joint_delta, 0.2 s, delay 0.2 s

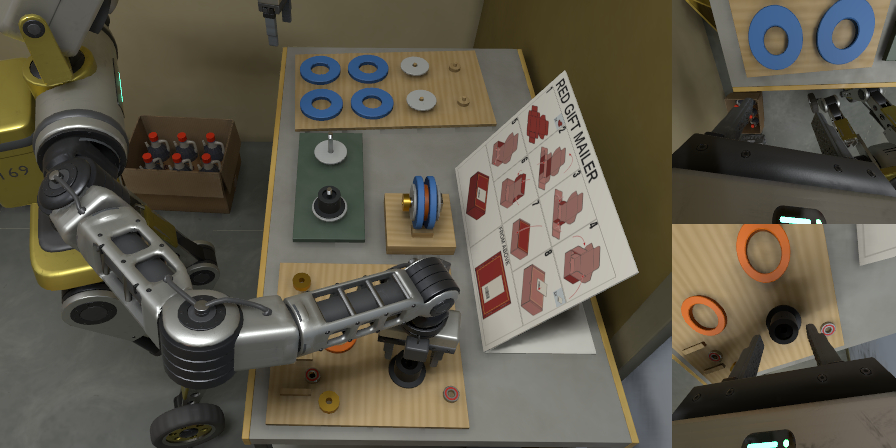R joints 110 68 -123 79 -80 77 -55, 456 -472 72, 0 0 -100, 89 -46 0, 60. L joints 112 62 -111 100 -80 87 4, 441 323 141, 0 0 -100, -54 -84 0, 83. Torso joints 416. Base. Camera 234 -788 909, 17 57 -80, 96 -29 0

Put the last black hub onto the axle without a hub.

R465497497495498464499500
